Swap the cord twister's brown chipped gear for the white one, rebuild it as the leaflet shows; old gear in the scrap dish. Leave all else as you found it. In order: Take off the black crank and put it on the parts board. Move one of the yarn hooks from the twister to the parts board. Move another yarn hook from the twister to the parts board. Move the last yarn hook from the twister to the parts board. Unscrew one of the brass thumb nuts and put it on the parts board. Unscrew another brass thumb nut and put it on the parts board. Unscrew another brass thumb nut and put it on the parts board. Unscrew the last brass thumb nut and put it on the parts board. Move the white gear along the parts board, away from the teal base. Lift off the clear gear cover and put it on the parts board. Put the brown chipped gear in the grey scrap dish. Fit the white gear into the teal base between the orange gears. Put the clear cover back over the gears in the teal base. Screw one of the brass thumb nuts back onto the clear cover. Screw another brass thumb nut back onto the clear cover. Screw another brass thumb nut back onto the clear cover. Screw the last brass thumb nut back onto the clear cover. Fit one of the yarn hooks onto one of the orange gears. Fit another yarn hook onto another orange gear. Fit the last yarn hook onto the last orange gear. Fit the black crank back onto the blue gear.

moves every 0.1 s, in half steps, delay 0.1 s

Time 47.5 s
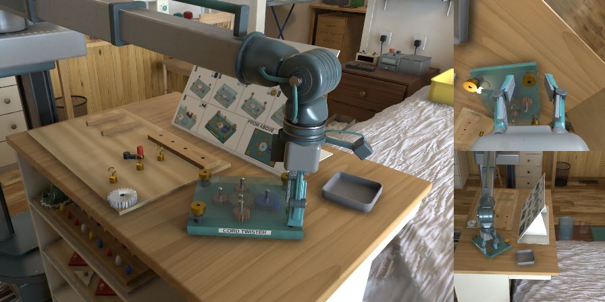C526 R531592384500600500477500403053e512533400

R500500500500514500460
hold
R500500500
hold
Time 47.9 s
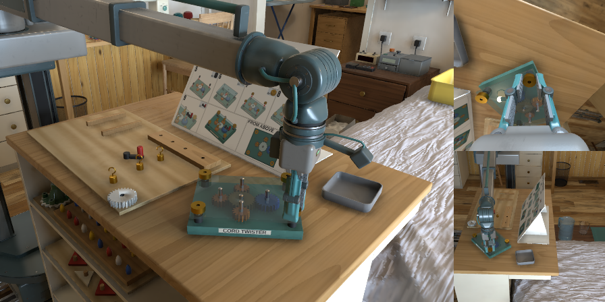C526 R531592384500600500458500409024e512533400

hold
R500500500500450500500
R500500500500402500500
R500500500500366500500
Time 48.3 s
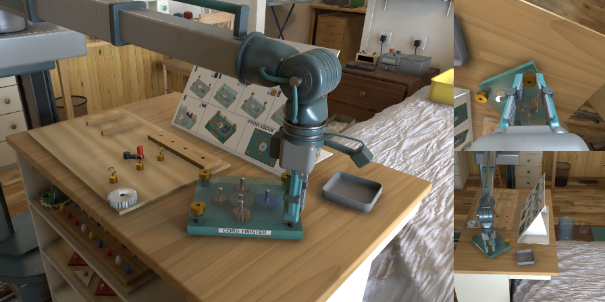C526 R531592384500600500464500407024e512533400

R500500500500358500500
R500500500500354500500
R500500500500354500504
R500500500500354500500
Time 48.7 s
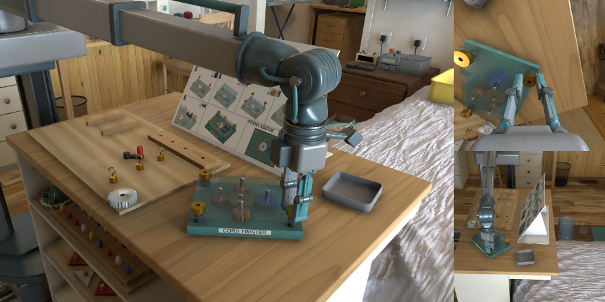C526 R531592384500600500546500411024e512533400

R500500500500354500500
R500500500500354500500
R500500500500354500500
R500500500500354500500
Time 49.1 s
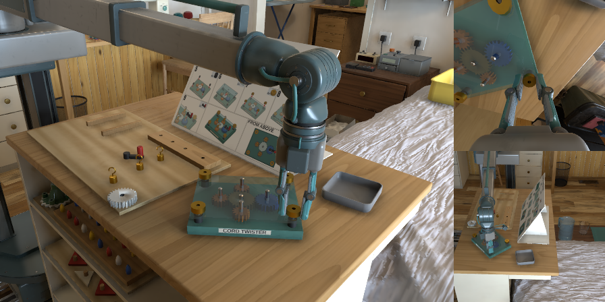C526 R531592384500600500598500481024e512533400

R500500500500354500500
R500500500500354500500
R500500500500354500500
R500500500500354500500
